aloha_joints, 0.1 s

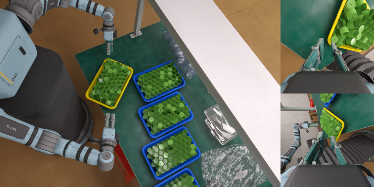R joints 43 1 53 60 -107 -1, 452 -32 220, -22 82 -52, 10 -51 -85, 19. L joints -10 55 86 79 -74 8, 293 400 85, 11 -38 -92, 28 -87 40, 21. Torso joints 416. Camera 547 -257 1219, 1 37 -93, 95 27 11
[-0.172, 0.955, 1.502, 1.379, -1.285, 0.147, 0.18, 0.759, 0.022, 0.925, 1.048, -1.863, -0.010, 0.16, 0.416]

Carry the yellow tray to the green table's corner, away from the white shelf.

[0.056, 0.836, 1.229, 1.374, -1.381, -0.231, 0.18, 0.801, -0.005, 0.769, 1.178, -1.836, -0.083, 0.16, 0.416]
